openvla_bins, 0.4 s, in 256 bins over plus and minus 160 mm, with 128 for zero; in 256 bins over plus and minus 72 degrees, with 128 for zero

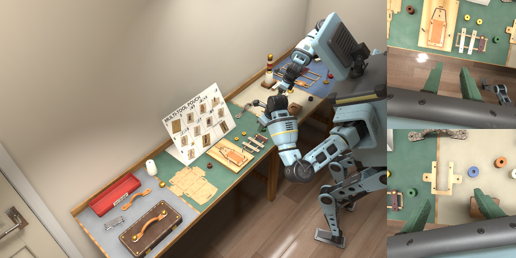R 506 -202 1958, -19 59 78, 50 -63 60, 81. L 338 -6 1624, -14 51 85, 74 -51 43, 33. Base. Camera 2213, -11 -72 -68

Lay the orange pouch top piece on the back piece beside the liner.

128 128 128 128 128 128 187 128 128 128 128 128 128 77 126 72 126
